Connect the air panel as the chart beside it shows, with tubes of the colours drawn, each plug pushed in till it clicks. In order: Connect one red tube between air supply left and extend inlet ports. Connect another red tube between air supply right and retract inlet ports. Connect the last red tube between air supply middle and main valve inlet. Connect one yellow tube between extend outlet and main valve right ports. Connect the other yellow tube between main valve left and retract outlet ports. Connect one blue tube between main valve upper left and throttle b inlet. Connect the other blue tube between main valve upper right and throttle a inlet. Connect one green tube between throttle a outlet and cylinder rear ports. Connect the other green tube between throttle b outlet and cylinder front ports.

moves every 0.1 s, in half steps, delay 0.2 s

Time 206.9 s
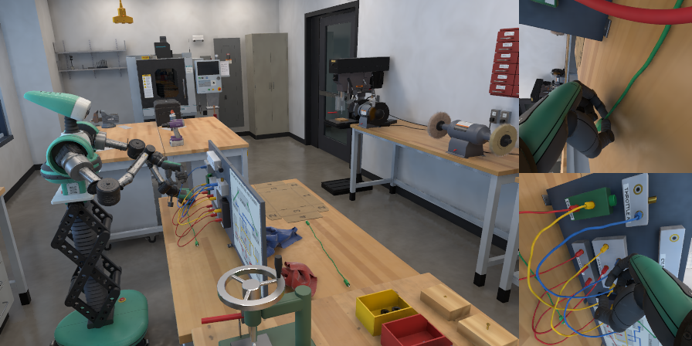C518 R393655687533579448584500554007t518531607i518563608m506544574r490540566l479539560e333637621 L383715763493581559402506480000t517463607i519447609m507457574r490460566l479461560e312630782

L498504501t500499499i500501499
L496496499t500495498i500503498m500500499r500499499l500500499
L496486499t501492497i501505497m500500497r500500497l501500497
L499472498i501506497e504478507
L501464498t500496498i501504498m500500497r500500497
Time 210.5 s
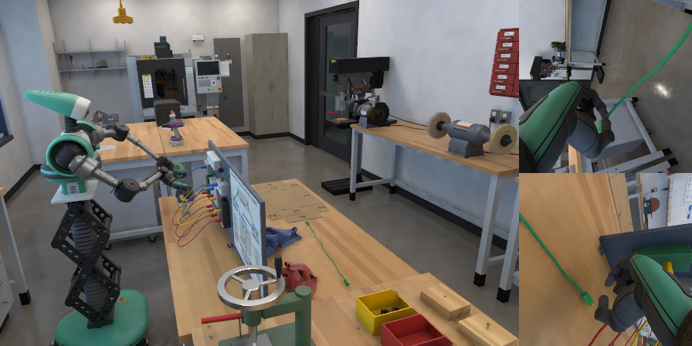C518 R388703737520581446596495529007t518531607i518563608m506544574r490540566l479539560e331655675 L352702855481578560405500470000t518463606i520448608m507456565r490458558l479459552e269614834

R500502500502500499500 L499498502
hold
R499500498
hold
R499504502
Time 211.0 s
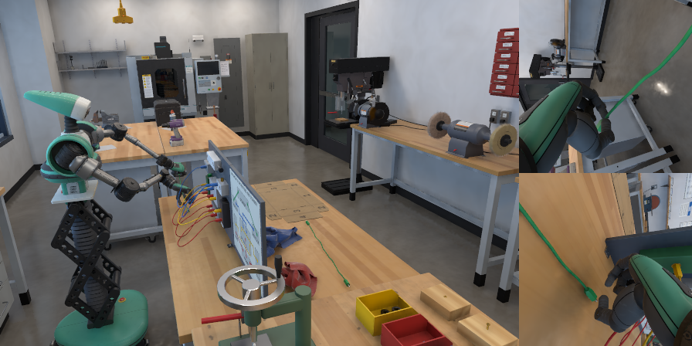C518 R388705738520582446596495528007t518531607i518563608m506544574r490540566l479539560e330655676 L351702859481578560405500470000t518463606i520448608m507456565r490458558l479459552e268614834

R498518509
R495532512
R494536510
R497532505t500503500i500496500
R498526501502500499500t500504499i500495500
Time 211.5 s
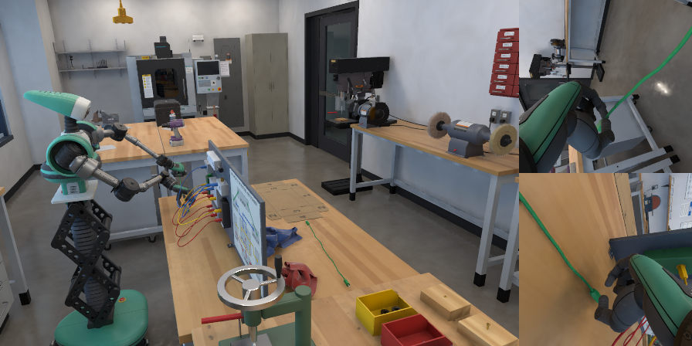C518 R387710740520582446596495528007t518531607i518563608m506544574r490540566l479539560e329656679 L351702859481578560405500470000t518463606i520448608m507456565r490458558l479459552e268614834

R499522498i501495500
Rt500503500i501495500
Ri501495500
R500504500t500502500i500495500
Rt500502500i500495500
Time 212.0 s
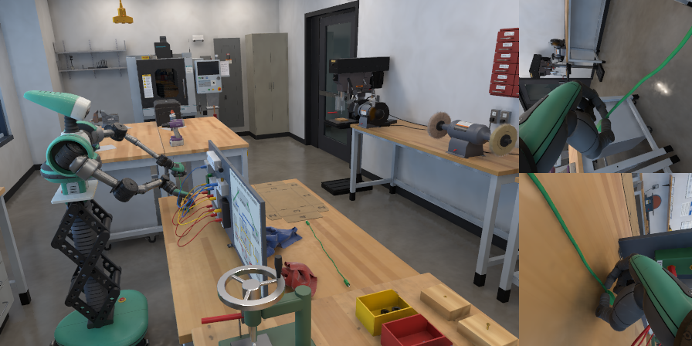C518 R387714740520582446596494527000t517536606i519557608m506544574r490540566l479539560e327657680 L351702859481578560405500470000t518463606i520448608m507456565r490458558l479459552e268614834

Rt500503500i500495500
Rt501498500
Ri501495499
Ri501495498
Rt500499500i501495499
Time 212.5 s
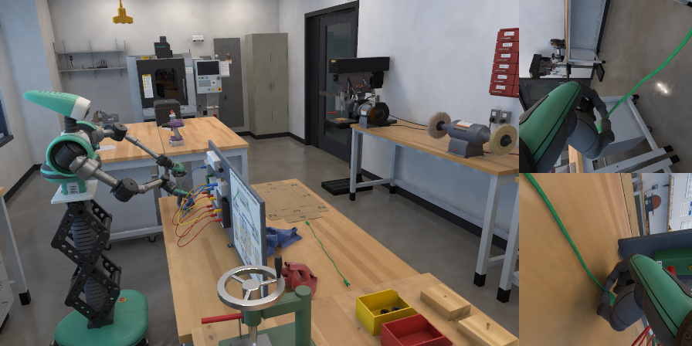C518 R387714740520582447596494527000t517536607i519553608m506544574r490540566l479539560e328656680 L351702859481578560405500470000t518463606i520448608m507456565r490458558l479459552e268614834

R498502499t500503499i500498499
R498494499t500507497i501495497m500500497r500500498l500500498e509496495
R498484499t500510496i501493495r500500497l501500497
R500472500t500507497i501494496m500500497
R499462504t500504498i500497498m500500497r500500497l501501497
